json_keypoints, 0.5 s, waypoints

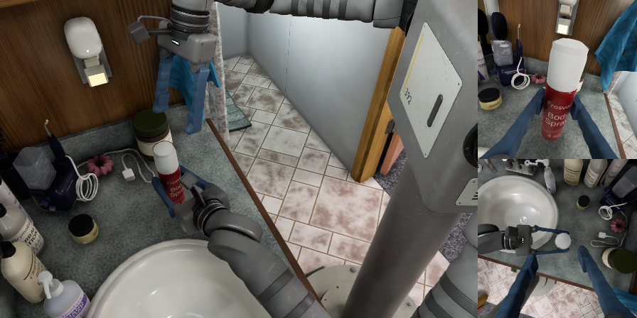R 541 -4 315, 22 25 -94, 76 -65 0, 76. L 580 9 142, 61 -75 -25, -78 -63 0, 41. Camera 397 549 789, 4 -68 -73, -100 -3 -3
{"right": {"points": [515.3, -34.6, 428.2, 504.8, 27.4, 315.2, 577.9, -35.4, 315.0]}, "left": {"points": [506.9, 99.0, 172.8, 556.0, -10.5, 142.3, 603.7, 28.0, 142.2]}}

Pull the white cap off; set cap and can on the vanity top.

{"right": {"points": [547.3, -18.3, 382.2, 536.9, 43.6, 269.2, 609.9, -19.2, 269.1]}, "left": {"points": [506.9, 99.0, 173.1, 559.9, -7.5, 142.6, 600.0, 25.0, 142.5]}}
